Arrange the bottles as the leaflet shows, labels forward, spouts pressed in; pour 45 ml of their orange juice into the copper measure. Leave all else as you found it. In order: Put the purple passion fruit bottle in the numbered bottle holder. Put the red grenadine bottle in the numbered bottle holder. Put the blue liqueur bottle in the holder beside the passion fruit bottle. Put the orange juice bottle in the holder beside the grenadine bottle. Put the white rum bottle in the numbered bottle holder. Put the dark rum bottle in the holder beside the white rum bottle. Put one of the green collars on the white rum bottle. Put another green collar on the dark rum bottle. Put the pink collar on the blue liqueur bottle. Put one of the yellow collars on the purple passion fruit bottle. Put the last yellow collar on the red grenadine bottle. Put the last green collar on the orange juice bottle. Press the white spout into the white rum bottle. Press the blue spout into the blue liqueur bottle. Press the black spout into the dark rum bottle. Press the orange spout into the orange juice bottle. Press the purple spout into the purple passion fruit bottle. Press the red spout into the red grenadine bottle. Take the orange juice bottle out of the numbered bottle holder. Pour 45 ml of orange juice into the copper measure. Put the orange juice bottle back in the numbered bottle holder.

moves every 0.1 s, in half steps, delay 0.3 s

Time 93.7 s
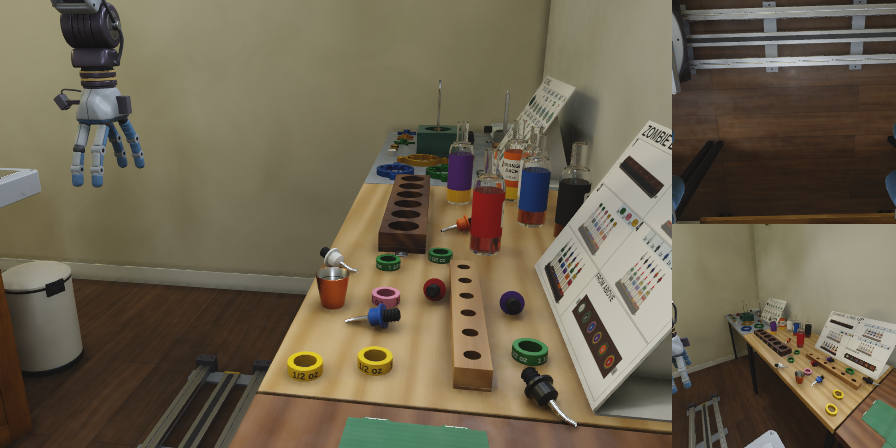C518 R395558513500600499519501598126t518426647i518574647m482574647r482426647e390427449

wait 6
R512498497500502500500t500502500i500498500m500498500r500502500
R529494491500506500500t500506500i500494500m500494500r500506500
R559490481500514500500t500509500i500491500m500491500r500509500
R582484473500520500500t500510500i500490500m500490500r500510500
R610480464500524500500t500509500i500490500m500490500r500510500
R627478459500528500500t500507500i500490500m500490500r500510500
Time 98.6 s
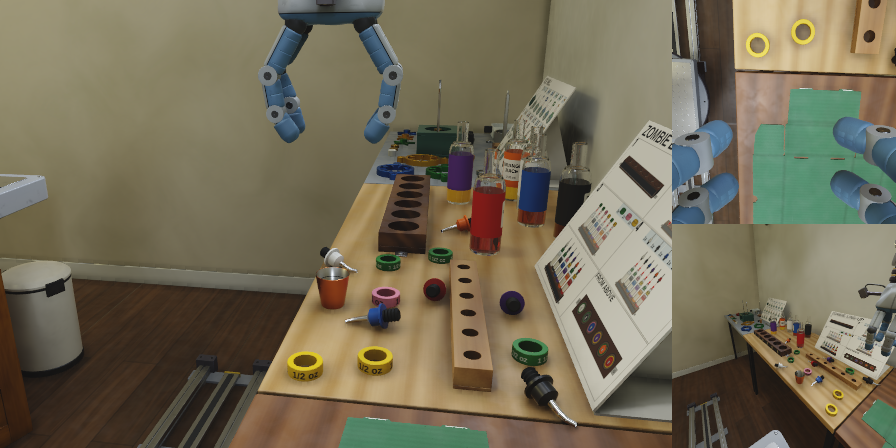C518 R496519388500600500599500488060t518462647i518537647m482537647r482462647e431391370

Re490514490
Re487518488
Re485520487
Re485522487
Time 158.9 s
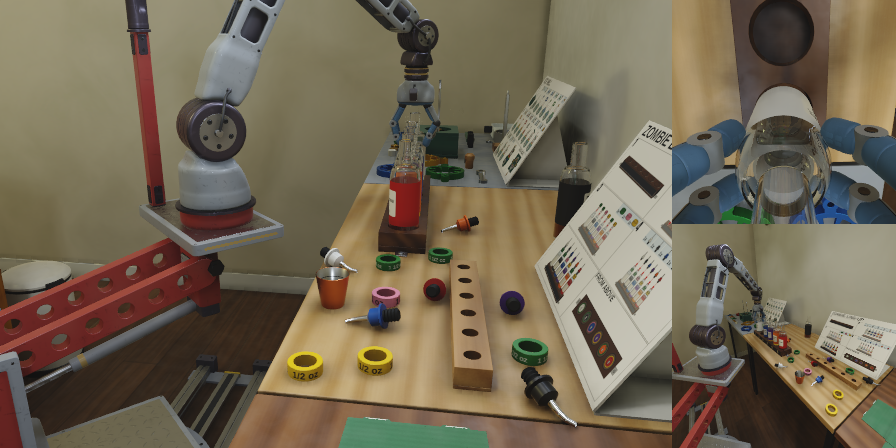C518 R549563614500600502402500519044t519470645i518530646m482530646r482470646e476451579

Rt500501500
Ri500499500m500499500
Ri500499500
hold
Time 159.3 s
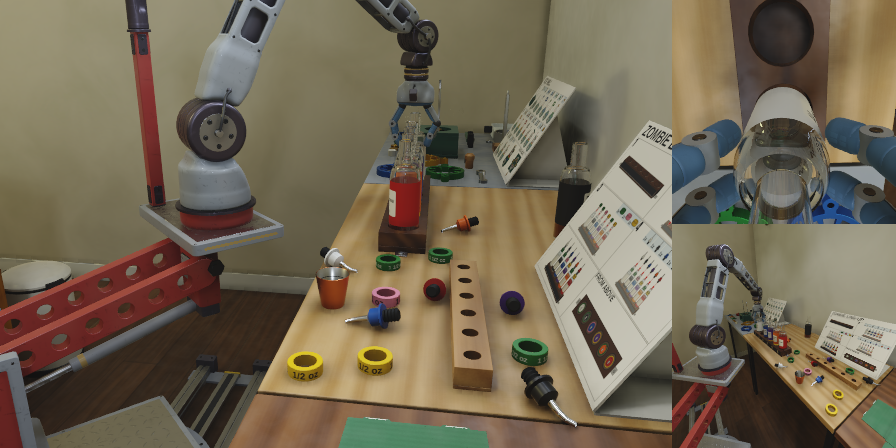C518 R549564614500600502402500519050t519468645i518533646m482533646r482467646e476452579

Rr500500499
hold
hold
Rr500501500
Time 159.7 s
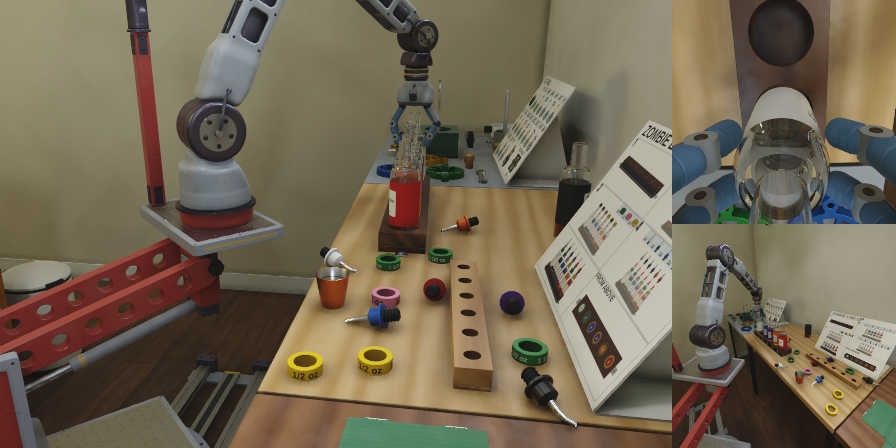C518 R549564614500600502402500519048t519468645i518532646m482533646r482467645e476452579

hold
R500502500
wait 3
R500484500t500499500i500501500m500501500r500499501
R500464500t499495500i500505500m500505500r500495501
R500430500t499494501i500505501r500495501
R502408497
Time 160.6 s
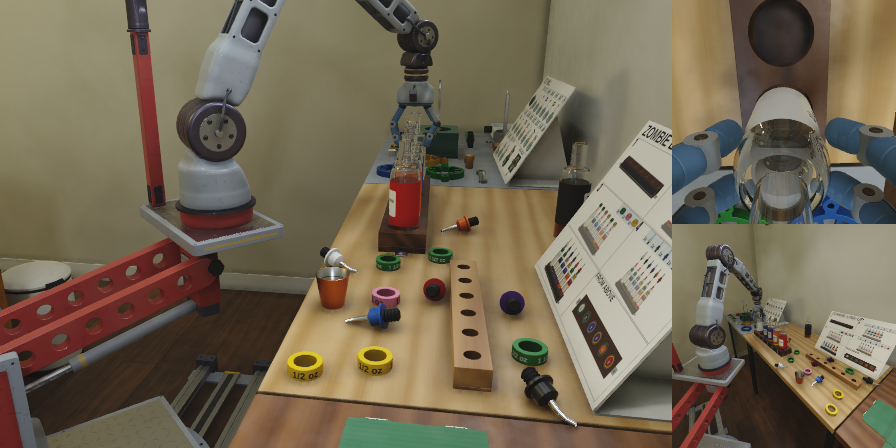C518 R549564614500600502402500519048t519468645i518532646m482533646r482467646e476451579

R505396479500506500500
R511406454499512502500i500501500
R521426421499520502500
R528450397499524502500
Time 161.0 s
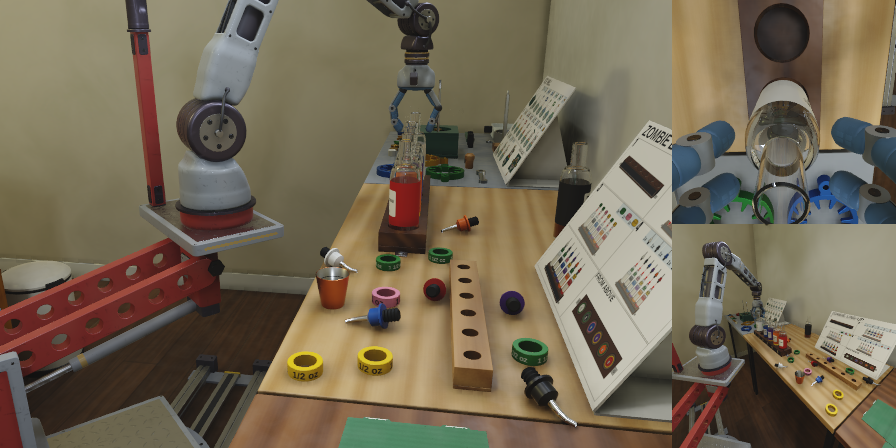C518 R549549614500600502402500519059t518463646i518537647m482537646r482462647e470448576

R539472382500524500500
R546486380498522499500
R554500381497520500500
R559508385497516500500
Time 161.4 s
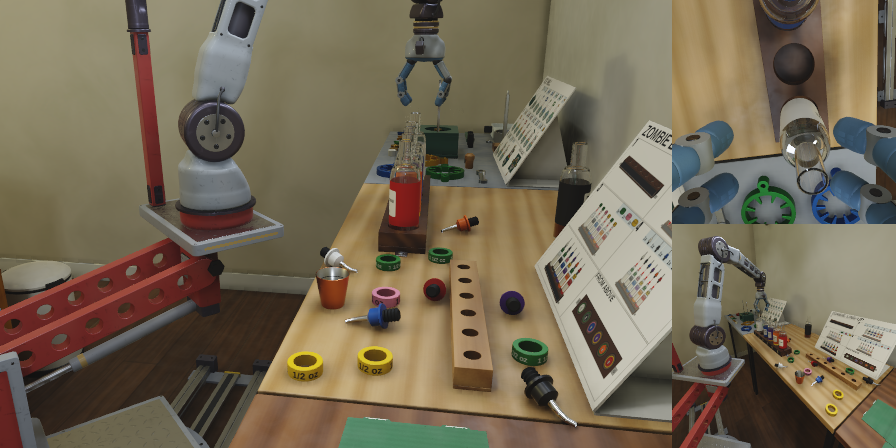C518 R554535597500600502406499533059t518462646i518538647m482537646r482462647e468446569

R562514384499514502500
R563514383498514499500
R565514384498514499500
R564512386498514499500
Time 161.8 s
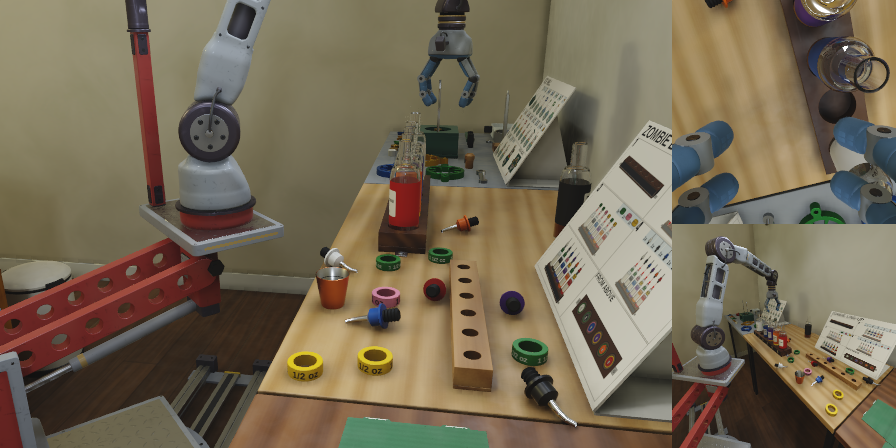C518 R565535574500600501411499545059t518462646i518538647m482537646r482462647e476449563

R567512388498514499500
R571510389498516499500
R575508391498516499500
R576506392498516499500
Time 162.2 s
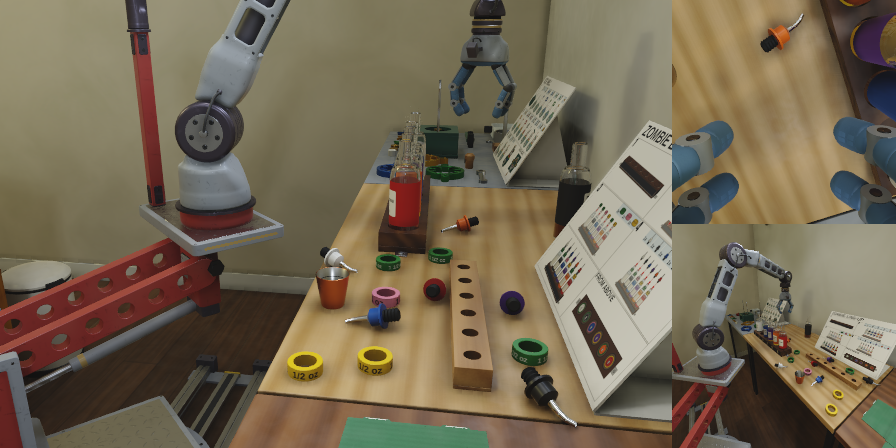C518 R578538550500600501415499553059t518462646i518538647m482537646r482462647e488456555

R577504395498516499500
R577504401498516499500
R562502422498514499500
R543502447498510499500
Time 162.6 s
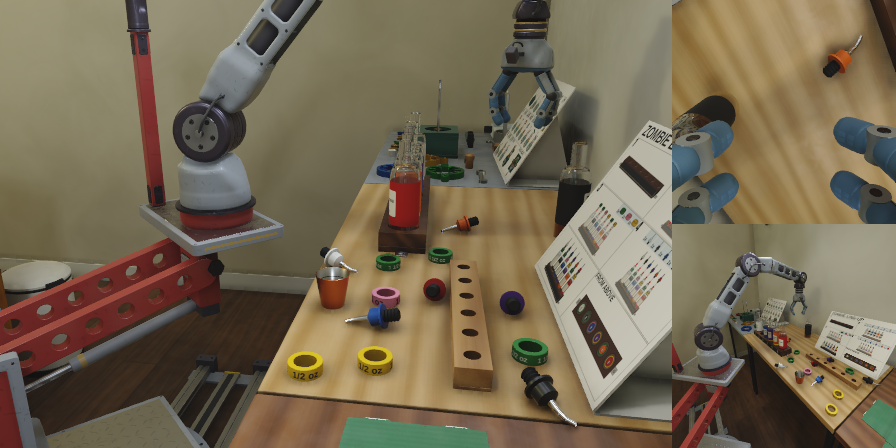C518 R593539528500600501422500562059t518462646i518538647m482537646r482462647e503468545

R520498475
R509502491
R500498500500500500500
hold
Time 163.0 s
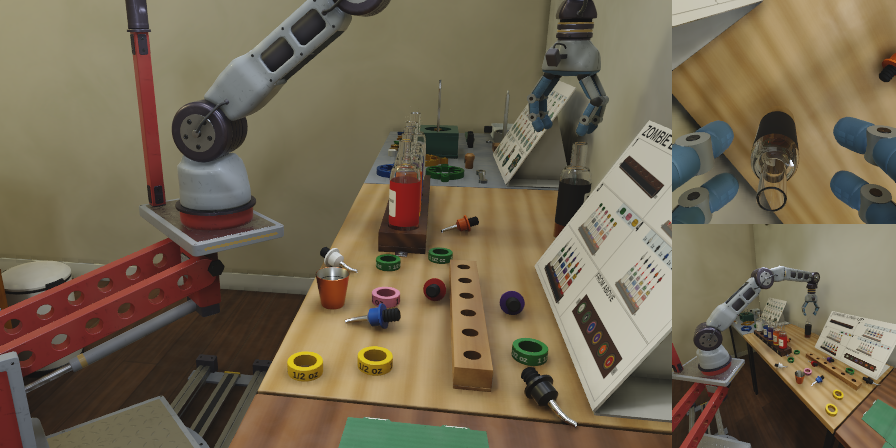C518 R605539514500600500428500569059t518462646i518538647m482537646r482462647e514481538

hold
hold
R509510509500498500500
R519524519500496500500
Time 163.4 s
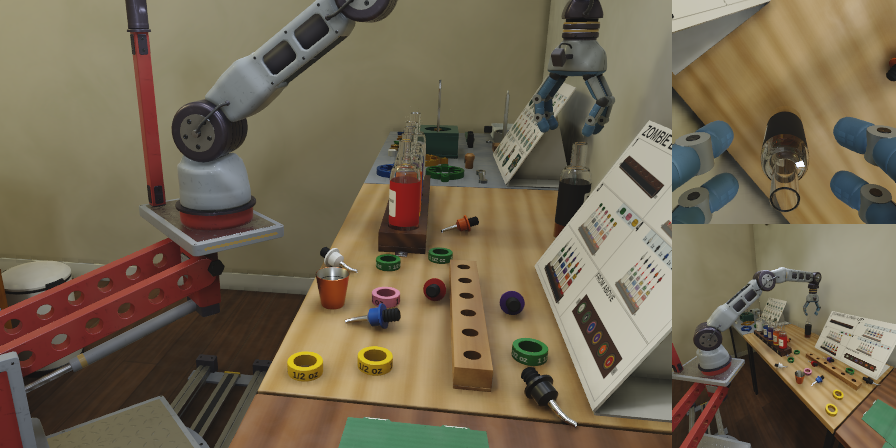C518 R605539514500600500428500569059t518462646i518538647m482537646r482462647e514481538

R532546534500494500500
R541560545500492500500
R541574545500490500500
R533574536500492500500
R519572521
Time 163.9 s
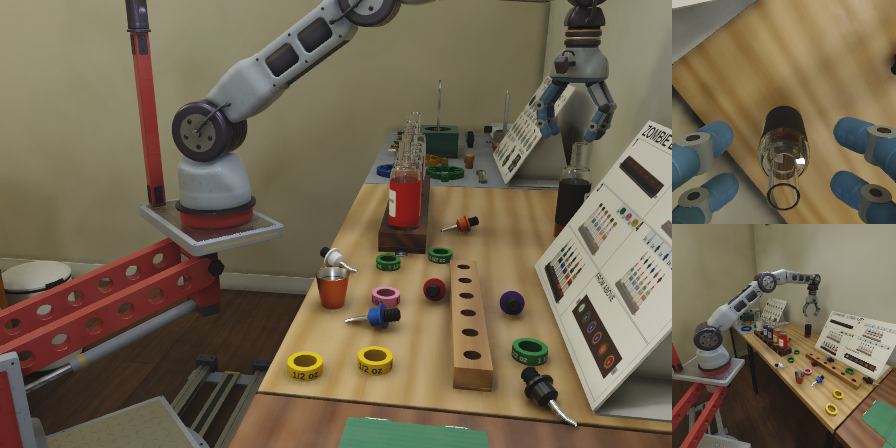C518 R610545518500600500426500567059t518462646i518538647m482537646r482462647e519486540

R510566510
R502550501
R502534501
R500516500
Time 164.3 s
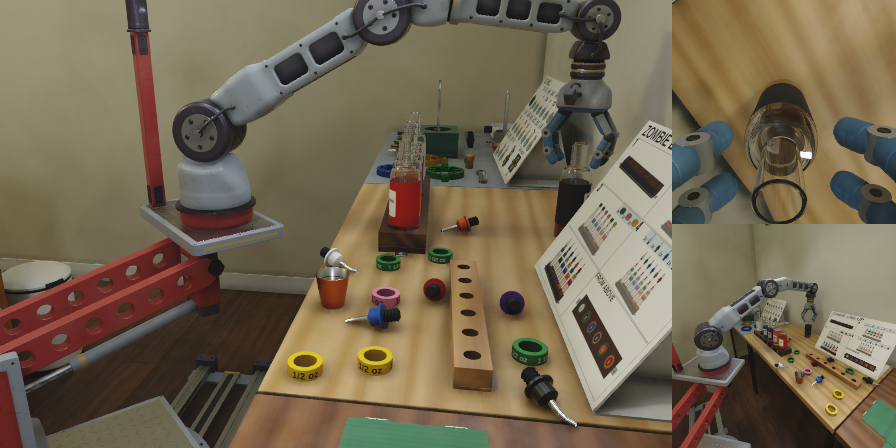C518 R615560525500600500423500563059t518462646i518538647m482537646r482462647e523492542

hold
hold
R500500500500498500500t500502500i500498500m500499500r500502500
Rt500505500i500495500m500495500r500505500
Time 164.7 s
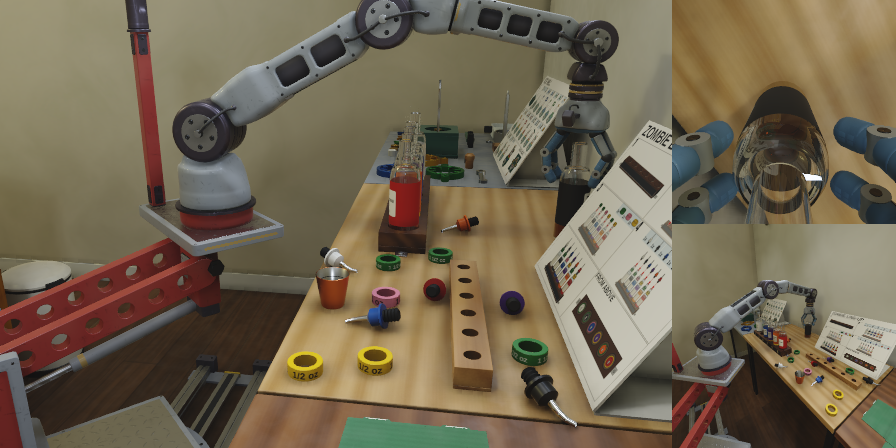C518 R616566525500600500423500563059t518462646i518538647m482537646r482462647e523493542

Rt500508500i500491500m500492500r500509500
Rt500510500i500489500m500489500r500511500
Rt500505499i500493499m500494499r500507499
Rt500516495i500476492m500477493r500524492
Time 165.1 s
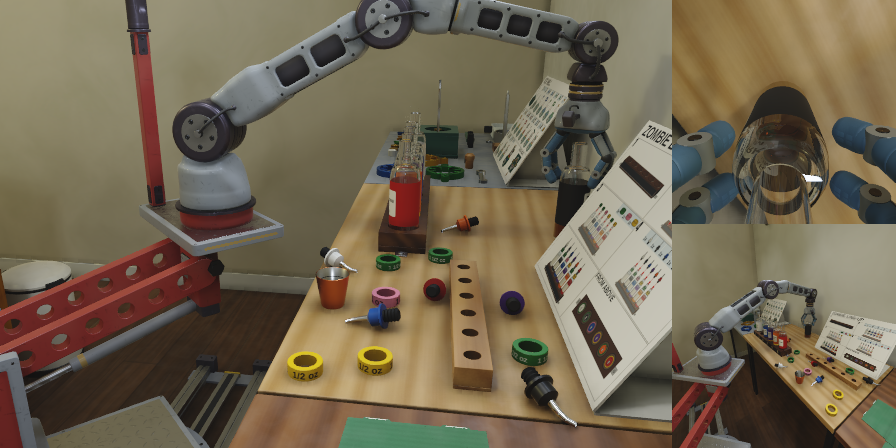C518 R616566525500600500422500563053t518466646i518535647m482535646r482465647e523493542

Rt500529488i500459480m500460481r500541480
Rt500534484i500452474m500454475r500547474
hold
Ri500454475m500455476
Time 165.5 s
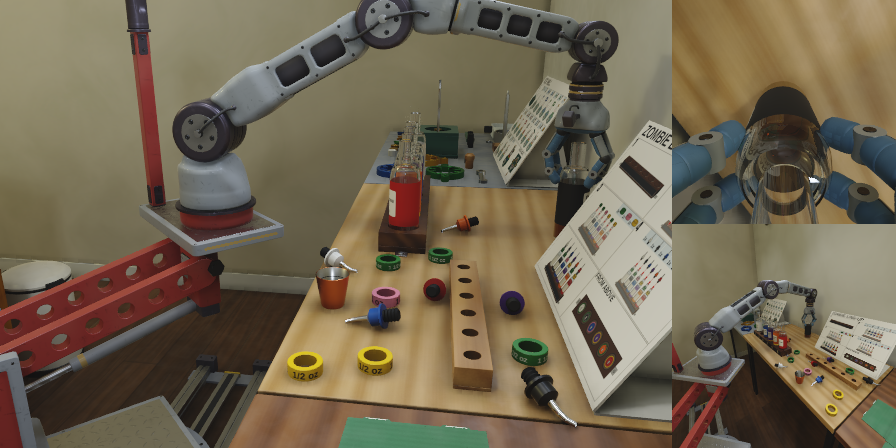C518 R616566525500600500422500563041t518471646i518528646m482528646r482472646e523493542

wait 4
R500496500
hold
hold
hold
R490468510500512500500
R478444523500528500500
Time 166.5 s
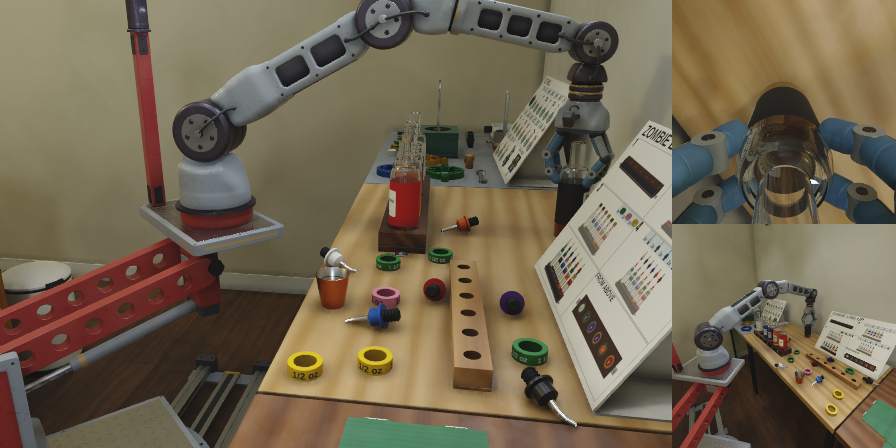C518 R616566525500600500422500563039t519473645i518528646m482527645r482473645e523493542

R453444550500556500500
R436472574500582500500
R421484588500596500500
R421488591500600500500
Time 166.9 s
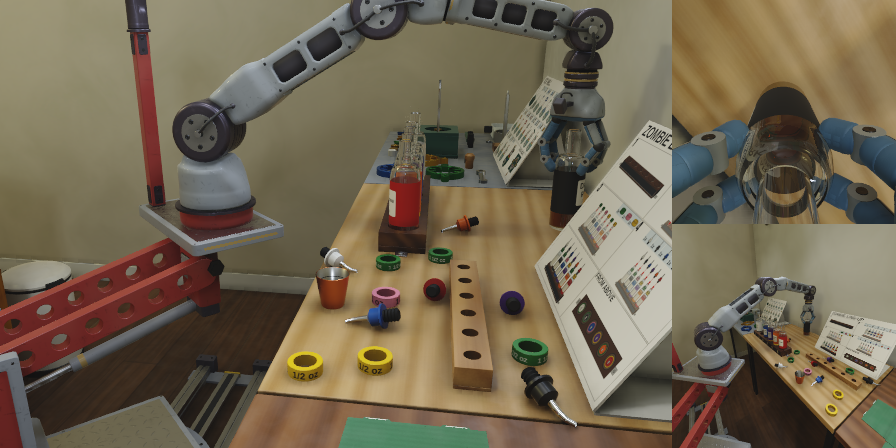C518 R611559530500600500436500577039t519473645i518528646m482527645r482473645e519485545

R424490591502602501500
R428488591502602501500
R431486591502602501500
R434486590502602501500
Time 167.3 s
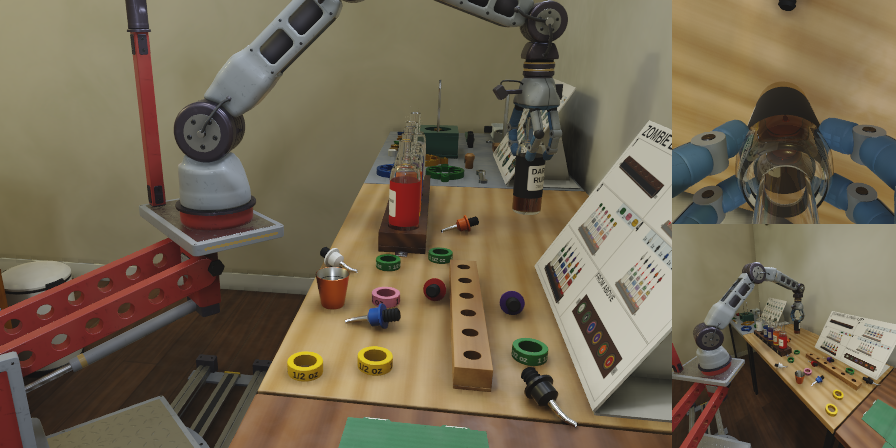C518 R595557548501600499499501600039t519473645i518528646m482527645r482473645e505468554

R437484590503602500500
R436484587503602500500
R431484584502602501500
R428484579502602501500
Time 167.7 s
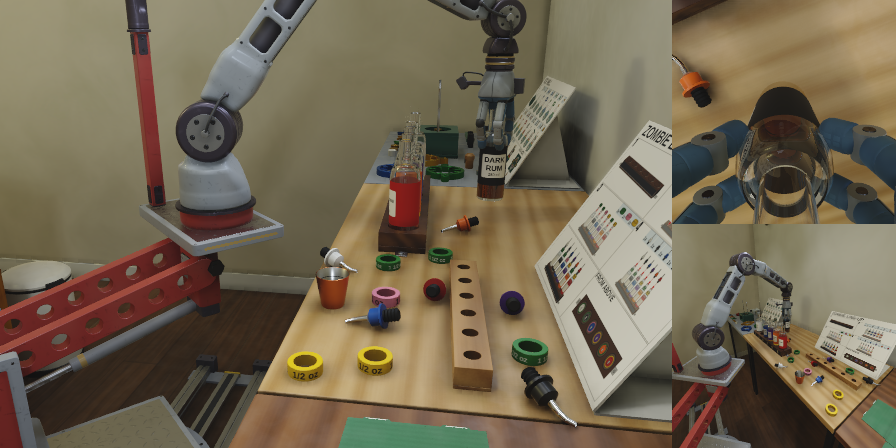C518 R582554566501600499565500576039t519473645i518528646m482527645r482473645e493459562

R420484573500602500500
R414482566500602500500
R410484563502602501500
R409486557503600500500
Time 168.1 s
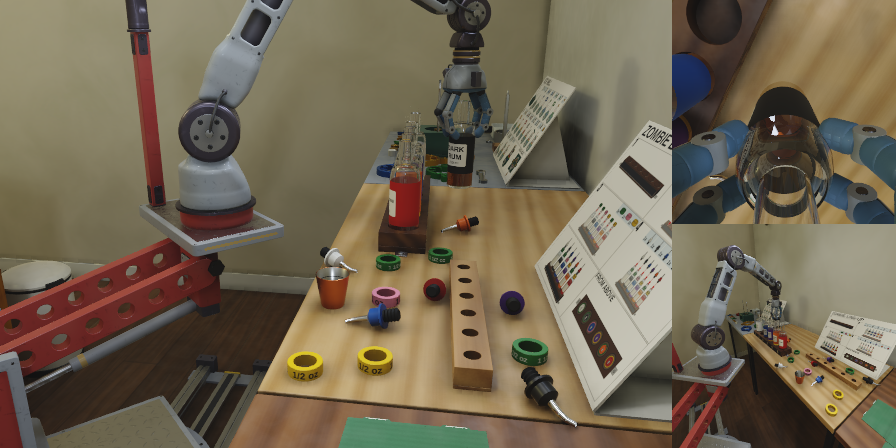C518 R567552582501600499599499516039t519473645i518528646m482527645r482473645e481452568

R421500547503584500500
R442514535502564501500
R469514519502536501500
R488504506500514500500
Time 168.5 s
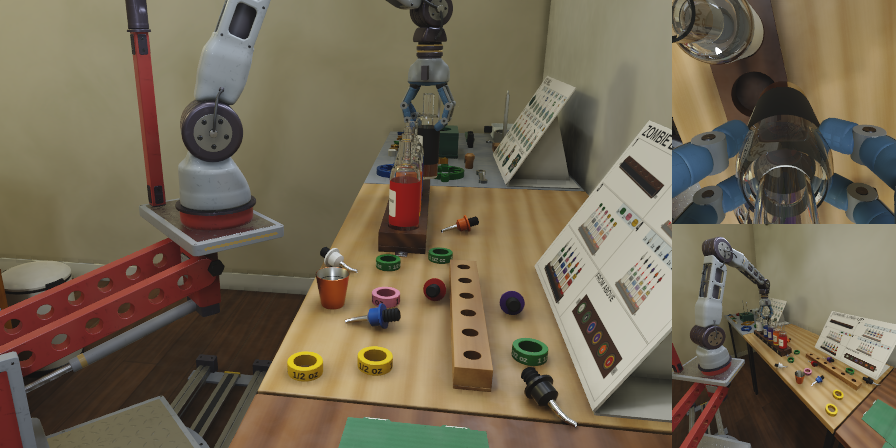C518 R549550593501600499587499451039t519473645i518528646m482527645r482473645e467446569

hold
hold
R500498500
hold
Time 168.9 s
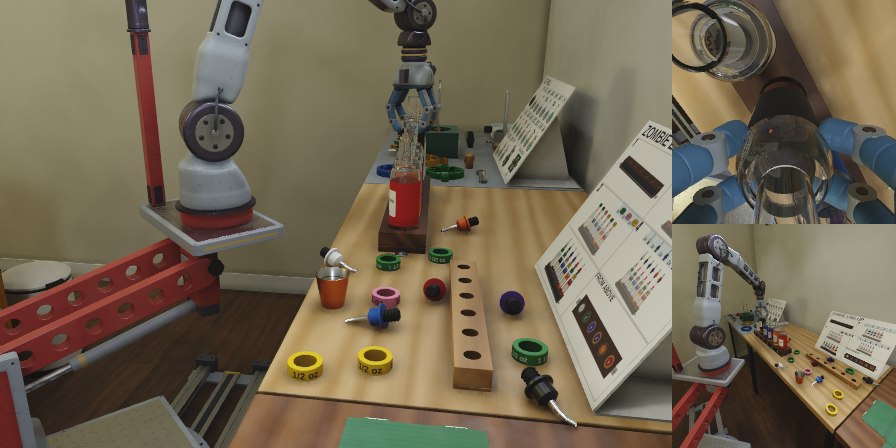C518 R545552595501600499578499438039t519473645i518528646m482527645r482473645e465446570

hold
R500500500t499532486i501453475m501455476r501545476
R499502502
hold
R500498500
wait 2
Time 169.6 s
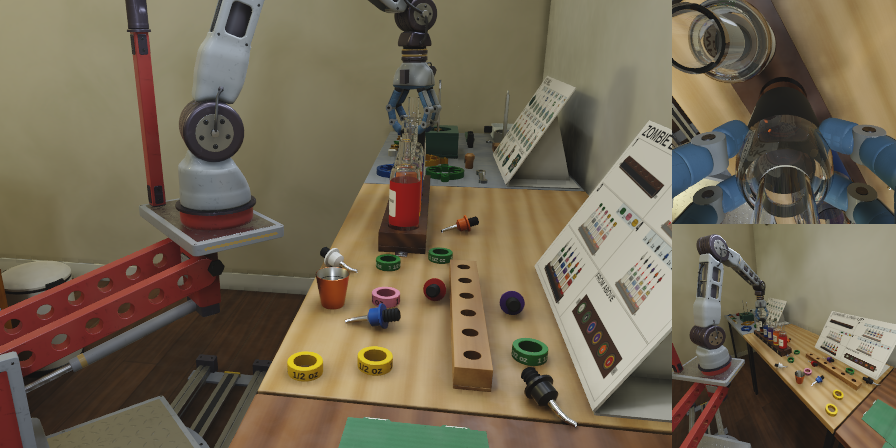C518 R545552596501600499578499438039t519473645i518528646m482527645r482473645e466446570

R502512501500496500500
R503526500500492500500
R503542500i501453475m501455476r501545476
R502544501i501453475m501455476r501545476
R500540500i501453475m501455476r501545476
